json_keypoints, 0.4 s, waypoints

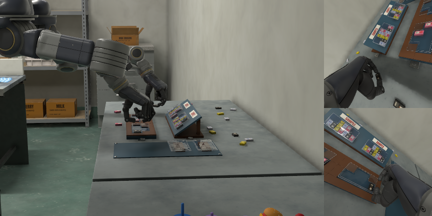R 436 -30 46, 0 3 -100, 100 -6 0, 11, tips 17 28 106, 18 65 108, 6 44 74, -10 40 66, -21 39 59. L 524 372 28, -2 0 -100, -80 61 2, 11, tips 18 -28 107, 18 -64 108, 6 -44 66, -9 -40 59, -21 -40 54. Base. Camera 373 -1601 407, 9 98 -19, 100 -9 0
{"right": {"points": [435.5, -33.4, 166.0, 420.1, -28.7, 46.1, 451.3, -30.6, 46.1], "thumb": [17.4, 28.3, 106.0], "index": [17.8, 65.1, 107.5], "middle": [6.4, 43.9, 73.7], "ring": [-10.1, 40.1, 65.8], "little": [-21.4, 39.0, 59.4]}, "left": {"points": [527.2, 371.6, 148.0, 512.3, 380.8, 28.3, 536.6, 362.3, 27.8], "thumb": [17.8, -28.2, 107.0], "index": [17.6, -63.7, 108.2], "middle": [6.3, -43.7, 66.4], "ring": [-9.3, -39.9, 59.2], "little": [-21.1, -40.0, 53.8]}, "base": [0.0, 0.0, 0.000]}

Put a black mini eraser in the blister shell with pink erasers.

{"right": {"points": [450.9, -62.4, 193.4, 436.1, -57.4, 73.4, 466.3, -62.9, 73.4], "thumb": [17.6, 28.4, 106.1], "index": [17.8, 64.9, 108.0], "middle": [6.4, 43.9, 74.7], "ring": [-10.1, 40.2, 65.7], "little": [-21.3, 39.3, 59.5]}, "left": {"points": [499.1, 298.8, 163.8, 481.5, 302.3, 44.8, 499.7, 294.1, 43.5], "thumb": [17.6, -30.4, 105.1], "index": [18.4, -59.1, 106.4], "middle": [6.3, -43.7, 65.4], "ring": [-10.2, -41.8, 57.3], "little": [-20.8, -40.1, 53.0]}, "base": [-0.2, -0.6, 0.000]}
